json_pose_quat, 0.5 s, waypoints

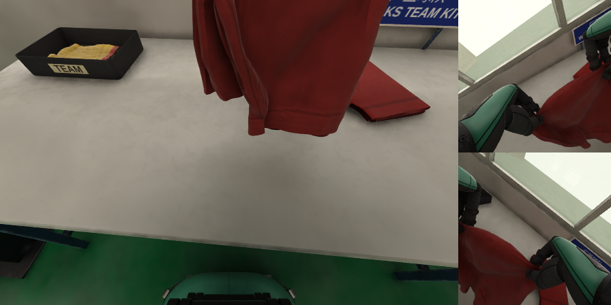R 524 -174 1115, 7 13 -99, 99 12 8, 2, tips 17 32 124, 22 49 125, 5 49 125, -13 49 122, -28 49 109. L 507 -1 1115, 8 -12 -99, -100 -2 -8, 2, tips 18 -34 124, 22 -52 126, 3 -51 125, -13 -48 122, -28 -49 109. Base. Head 0 38. Camera 205 1 1151, 58 0 -81, 0 -100 0
{"right": {"position": [0.524, -0.174, 1.115], "rotation": [0.017, -0.661, -0.747, -0.070], "gripper": 0.002, "thumb": [0.017, 0.032, 0.124], "index": [0.022, 0.049, 0.125], "middle": [0.005, 0.049, 0.125], "ring": [-0.013, 0.049, 0.122], "little": [-0.028, 0.049, 0.109]}, "left": {"position": [0.507, -0.001, 1.115], "rotation": [0.013, 0.710, -0.700, 0.073], "gripper": 0.002, "thumb": [0.018, -0.034, 0.124], "index": [0.022, -0.052, 0.126], "middle": [0.003, -0.051, 0.125], "ring": [-0.013, -0.048, 0.122], "little": [-0.028, -0.049, 0.109]}, "base": [0.000, 0.000, 0.000], "head": [0.000, 0.662]}

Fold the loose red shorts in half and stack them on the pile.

{"right": {"position": [0.525, -0.175, 1.115], "rotation": [0.018, -0.661, -0.747, -0.069], "gripper": 0.000, "thumb": [0.020, 0.069, 0.107], "index": [0.018, 0.029, 0.114], "middle": [0.005, 0.040, 0.120], "ring": [-0.013, 0.047, 0.121], "little": [-0.027, 0.050, 0.109]}, "left": {"position": [0.508, -0.002, 1.116], "rotation": [0.014, 0.709, -0.701, 0.072], "gripper": 0.000, "thumb": [0.020, -0.071, 0.106], "index": [0.018, -0.028, 0.114], "middle": [0.005, -0.043, 0.120], "ring": [-0.012, -0.048, 0.121]}, "base": [0.004, -0.145, 0.043]}
